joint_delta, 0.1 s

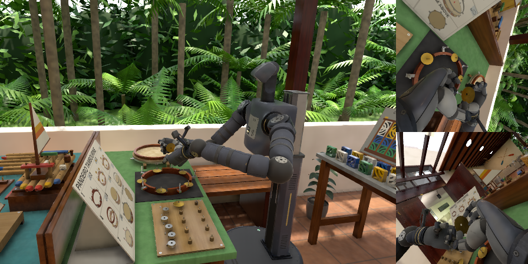R joints 37 12 -45 92 89 -12 22, 565 134 185, -6 100 0, 94 6 34, 24, tips 17 20 106, 17 74 108, 6 45 64, -10 42 57, -22 41 52. L joints 59 63 -59 105 110 -40 97, 564 151 183, 7 -100 0, -64 -4 76, 32, tips 15 -14 108, 16 -80 109, 7 -44 74, -10 -40 66, -21 -39 60. Torso joints 609. Base. Camera 652 1300 581, -17 -95 -26, -99 17 4

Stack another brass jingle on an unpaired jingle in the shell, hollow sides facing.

R500500501500501499499485t500502499i501496499m500500500r500500500l501499501 L510485491505474506529501t500501501i500500500m500500500r500499499l500500500 B500500500
